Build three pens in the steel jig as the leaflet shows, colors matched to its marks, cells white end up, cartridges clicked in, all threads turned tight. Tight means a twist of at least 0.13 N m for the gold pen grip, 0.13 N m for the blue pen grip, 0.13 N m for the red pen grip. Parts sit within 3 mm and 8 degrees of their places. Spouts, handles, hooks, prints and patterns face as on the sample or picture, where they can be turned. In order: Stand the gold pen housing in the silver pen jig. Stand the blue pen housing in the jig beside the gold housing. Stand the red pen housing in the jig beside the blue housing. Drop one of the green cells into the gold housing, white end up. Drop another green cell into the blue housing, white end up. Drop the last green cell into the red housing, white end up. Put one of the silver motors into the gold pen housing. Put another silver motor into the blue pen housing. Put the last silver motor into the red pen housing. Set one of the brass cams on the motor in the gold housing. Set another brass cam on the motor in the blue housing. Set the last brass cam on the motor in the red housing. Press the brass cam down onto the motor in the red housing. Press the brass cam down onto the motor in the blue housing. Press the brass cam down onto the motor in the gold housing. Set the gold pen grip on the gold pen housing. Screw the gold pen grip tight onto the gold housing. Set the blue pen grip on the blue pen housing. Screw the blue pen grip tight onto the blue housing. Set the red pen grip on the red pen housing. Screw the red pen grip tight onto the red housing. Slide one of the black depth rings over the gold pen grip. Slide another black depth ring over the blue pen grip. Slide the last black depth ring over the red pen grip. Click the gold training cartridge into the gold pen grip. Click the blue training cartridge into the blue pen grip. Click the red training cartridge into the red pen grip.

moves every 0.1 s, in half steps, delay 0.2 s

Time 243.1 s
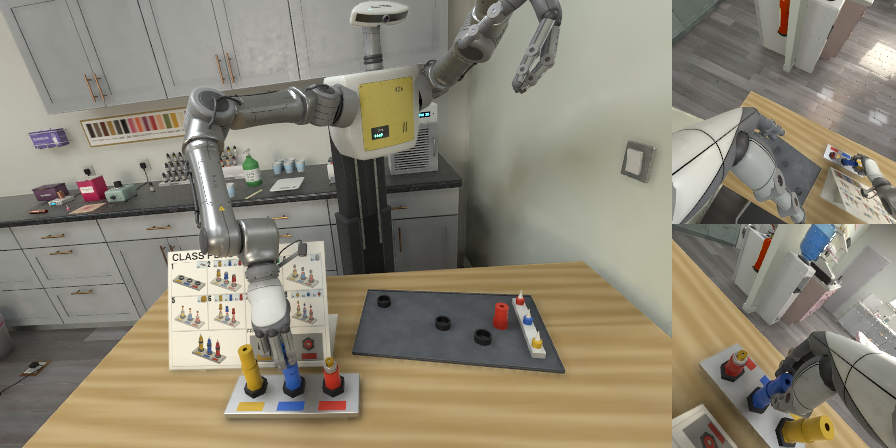C523 R461620374500600500520500402023t515530635i526569636m507569636r489544571e423513456 L563502401433573512447441562104t509510633i525388635m506387635r489387631e592488494

Rt503526492i499489497m500492496
Rt502523493i498489497r500500497
R503496508500506500500t502522493i498488496r500500497
R503496508500516500500t502521493m499490496r500500497
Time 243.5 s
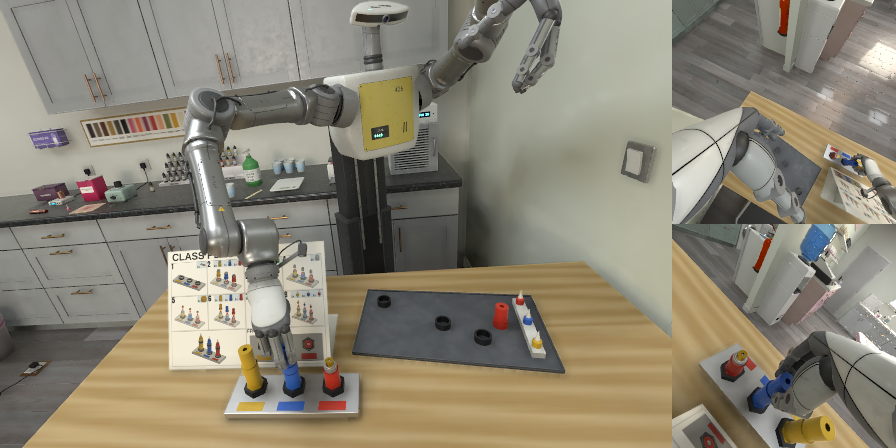C523 R461620374500600500520500402020t516533634i526569636m507569635r489544568e423513456 L563502401433573512447441562104t509510633i525388635m506387635r489387631e592488494

R505498506500534500500t502521493r500500497
R504496505501550502500t502521493r500501497e516506488
R501496502500558503500t502521493r500501497
R500496503500570503500t502521493r500501497
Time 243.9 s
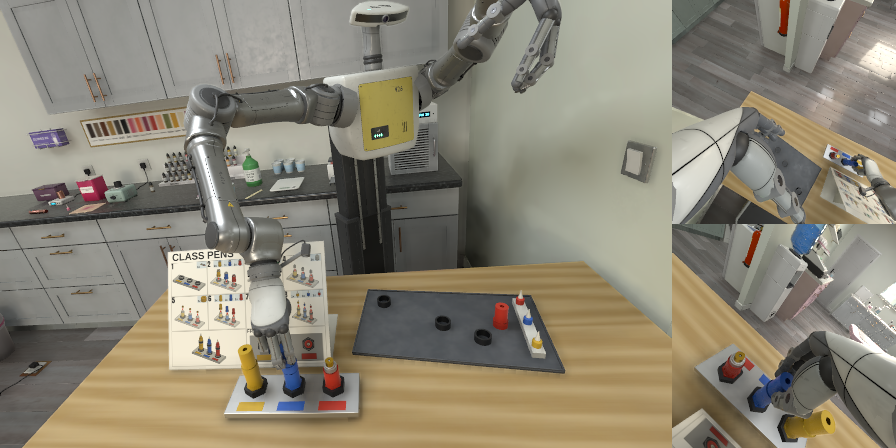C523 R461620375501600501498501400020t516533634i526568635m507569635r489544564e425512455 L563502401433573512447441562104t509510633i525388635m506387635r489387631e591488494

R501496502498586501500t502522493r500501498
R502496503498598501500t502522493r500501498
R502496503500602503500t502521493r500501499
R502496503501602502500t502521493r500501499
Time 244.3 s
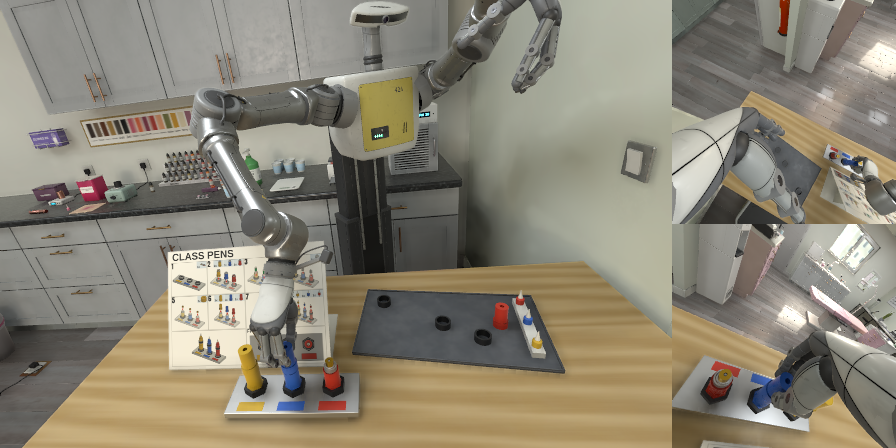C523 R461620374501600500450500413020t516533634i526568635m507569635r489545561e432515450 L562502401433573512447441562104t509510633i525388635m506387635r489387631e591488494

R502496503501602502500t502521493
R501496504501602502500t502522493
R499496506501602502500t502522493
R500496507501602502500t502521493
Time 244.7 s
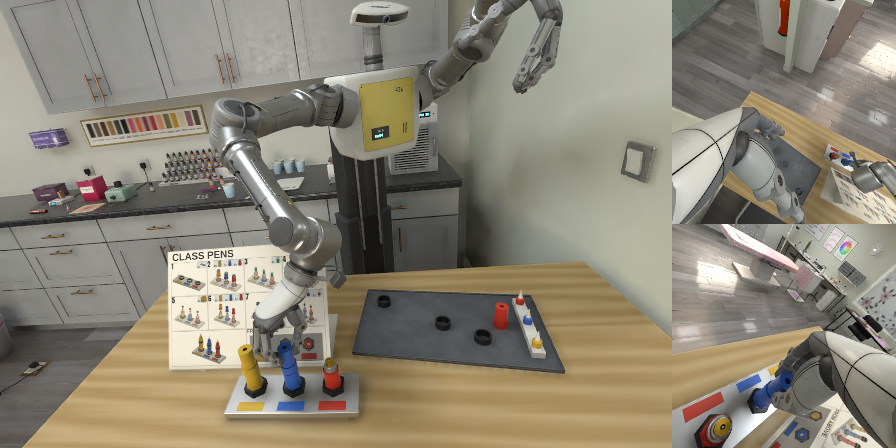C523 R461620374501600499405500469020t516533634i526568635m507569635r489546560e445523442 L563502401433573512447441562104t509510633i525388635m506387635r489387631e591488494

R502498506501602502500t502521493
R502498506500580500500t502521493
R502496506500540500500t502521493
Rt502522493
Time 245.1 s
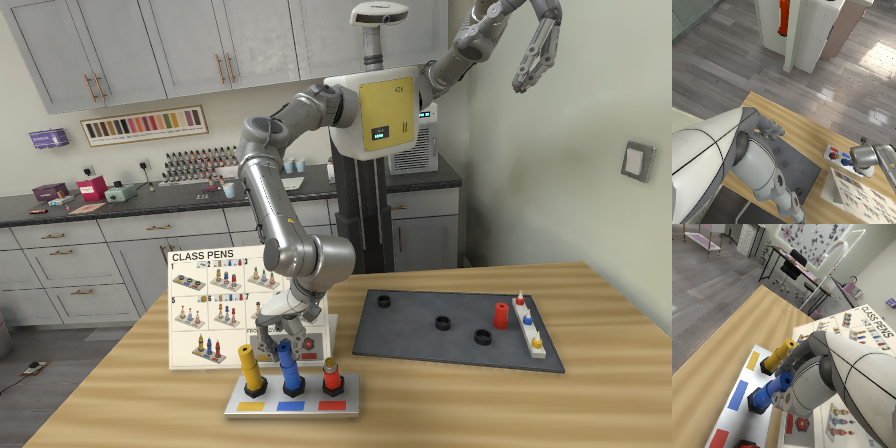C523 R461620374500600500411500546020t516533634i526568635m507569635r489546560e461534438 L563502401433573512447441562104t509510633i525388635m506387635r489387631e591488494

Rt502522493
Rt502522493
Rt502521493
Rt502521493
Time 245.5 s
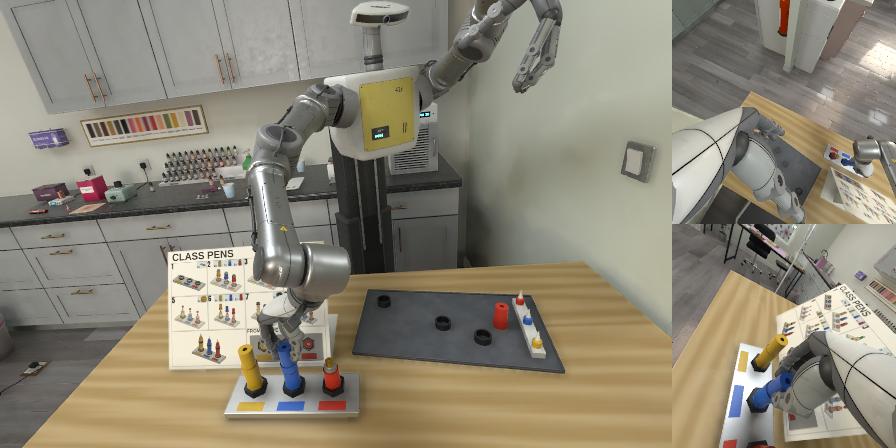C523 R461620374500600500413500550020t516533634i526568635m507569635r489546560e462535438 L563502401433573512447441562104t509510633i525388635m506387635r489387631e591488494

R501494504t502521493
R498494504t502521493
Rt502521493
Rt502521493
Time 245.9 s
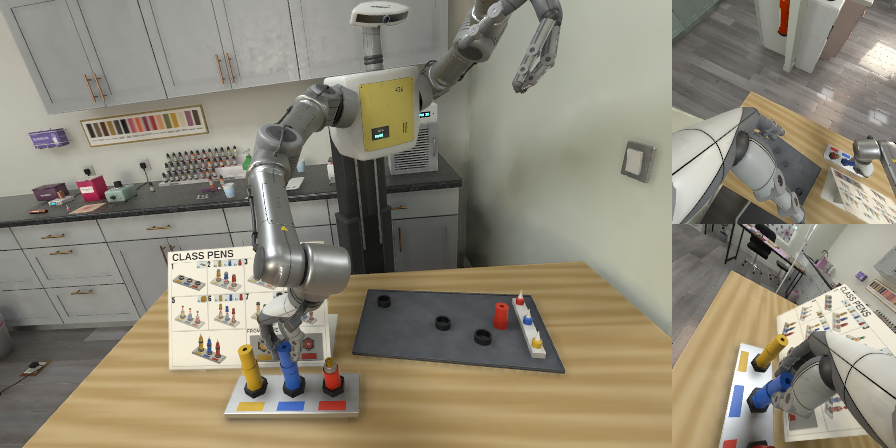C523 R461620374500600500413500550020t516533634i526568635m507569635r489546560e462535438 L563502401433573512447441561104t509510633i525388635m506387635r489387631e591488494

Rt501521493
Rt501516495i498491497m500493497
R502494506498502501500t500506499i499497499m500498499
R502494506500506500500t500499500i500501500m500501500
hold
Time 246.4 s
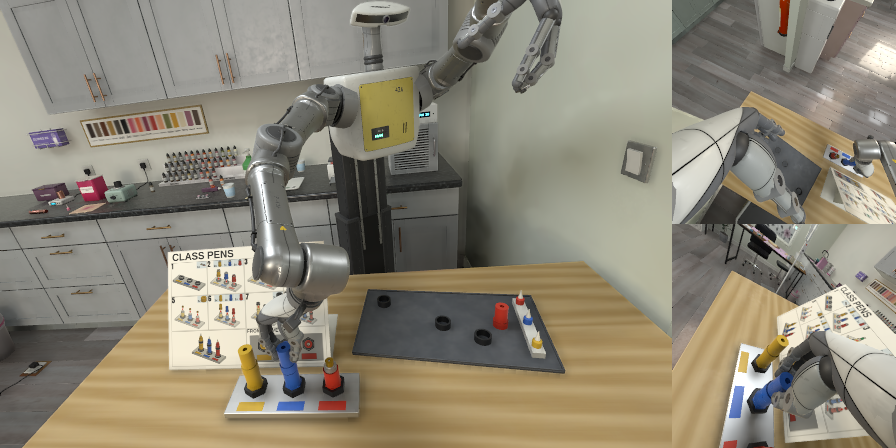C523 R461620374500600500413500550020t516532634i526569635m507569635r489546560e462535438 L563502401433573512447441562104t509510633i525388635m506387635r489387631e591488494

Ri500501500m500501500
R499496506t500500499
R499496506498492501500t500498500i500503500m500503500
R499496506498458501500t500497500
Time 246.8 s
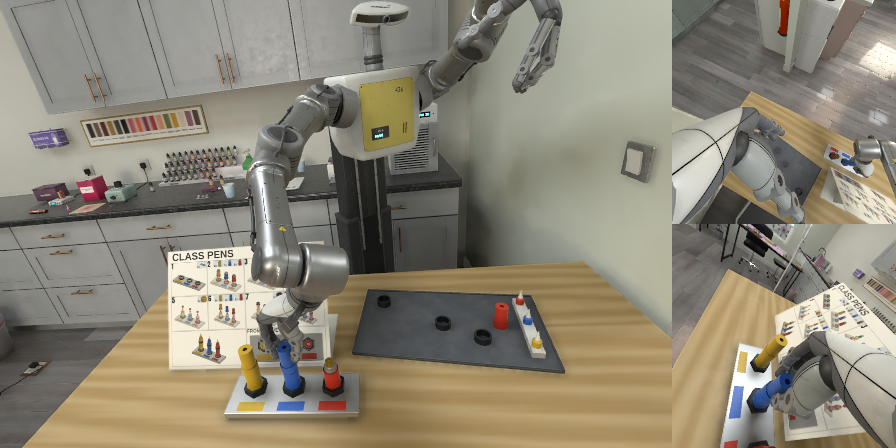C523 R461620374500600500414500552024t515530634i526571636m507571635r489546560e463535438 L563502401433573512447441562104t509510633i525388635m506387635r489387631e591488494

R501496504500420500500e449450509
R501496504500400500500t500499500m500500499
R502494506500396500500m500499500r500499502
R502494506500396500500r500498504
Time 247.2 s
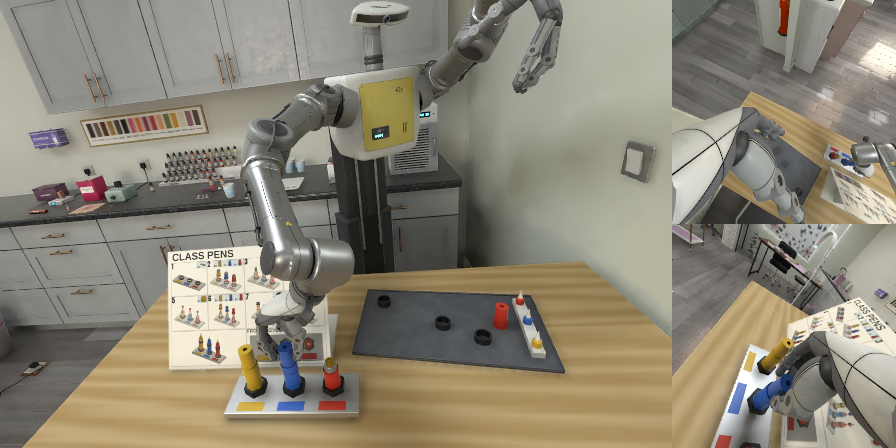C523 R460620374500600500401500515030t515528634i526573636m507573635r489546560e452526440 L563502401433573512447441562104t509510633i525388635m506387635r489387631e592488494

R501496504500398500500m500500501r500499506
R501498502500398500500m500501500r500499506
R501496502500398500500r500499506
R501496504500398497500r500499505
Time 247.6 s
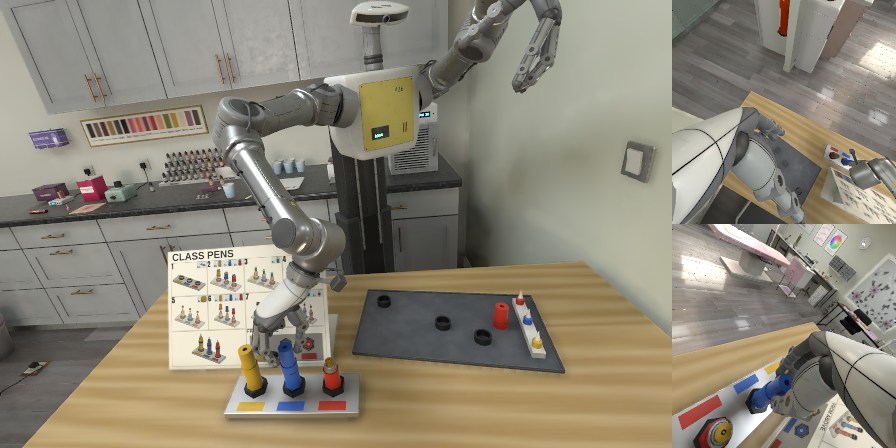C523 R461620374499600500418499443029t515528634i526573636m507573635r489545565e438517446 L563502402433573512447441562104t509510633i525388635m506387635r489387631e591488494

R499496506500400497500
R498496504499418498500
R498496501499438498500e482496513
R501496502500448497500
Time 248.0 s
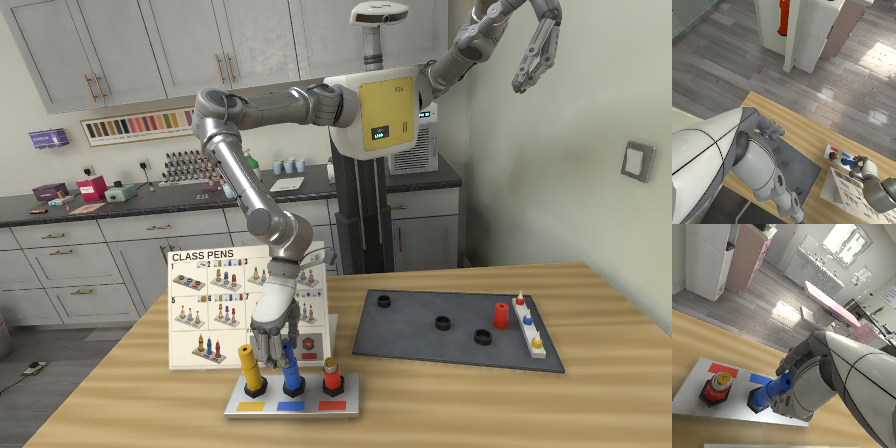C523 R461620375499600501483500401030t515528634i526573636m507573635r489544571e426513454 L562502402433573512447441562104t509510633i525388635m506387635r489387631e592488494

R500496500499452498500e495502504
R497496500498472497500
R497494500498490497500
R500496503
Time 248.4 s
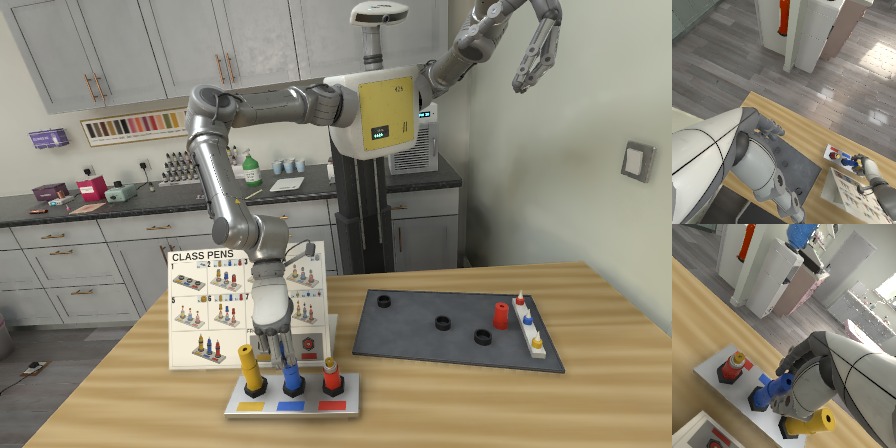C523 R461620375499600500514501401030t515528634i526573636m507573635r489544571e424511456 L563503401432573512447441561104t509510633i525388635m506387635r489387631e591488494

hold
Rt500502500i500497500m500499500
R504498505500496500500t501505500i500494500m500495500
R504498505500490500500t501505500
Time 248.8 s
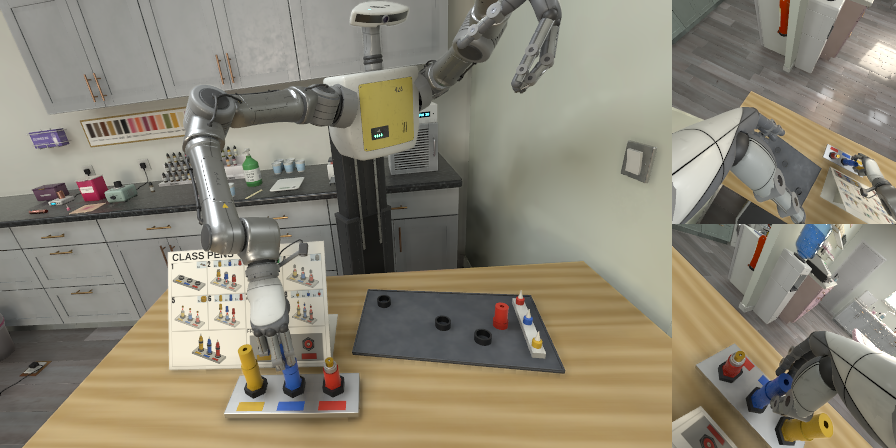C523 R461620374500600500516500401030t515528634i526573636m507573635r489544571e424512456 L563502401433573512447441562104t509510633i525388635m506387635r489387631e591488494

R501496504t500502500i500494500m500495500
Rt500499500i499499500m500495500
Rm500498500
Rt501511497i499495498m500498498r500500499
